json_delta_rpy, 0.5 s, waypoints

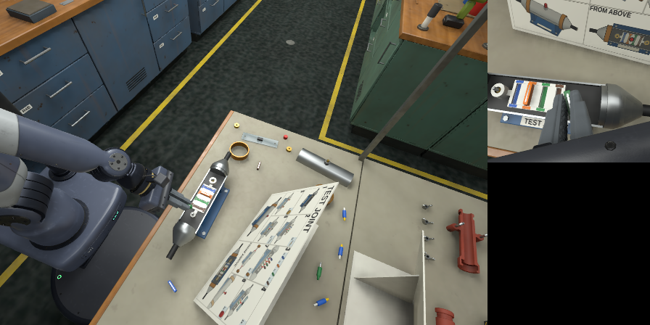R 415 157 145, 65 15 -75, 31 -95 8, 7. Base. Camera 620 -65 785, -13 55 -83, 94 34 8

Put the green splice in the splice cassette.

{"arm": {"position": {"x": 18.9, "y": 45.2, "z": -15.9}, "rotation": {"roll": 2.9, "pitch": 5.6, "yaw": -18.4}, "grip": 0.04}, "base": {"forward": 0.0, "left": -0.1, "turn_left": 0.0}}
